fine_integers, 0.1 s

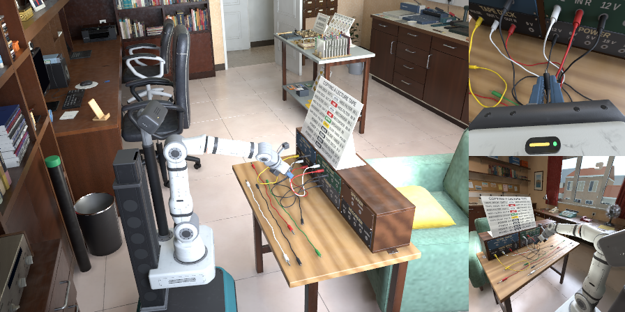R 553 81 868, 55 34 -76, 52 -85 -1, 10. Camera 257 -1567 1862, 3 88 -47, 100 -7 -7
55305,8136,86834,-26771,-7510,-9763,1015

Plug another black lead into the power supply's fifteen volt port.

56558,3277,86621,-27908,-5317,-10139,34
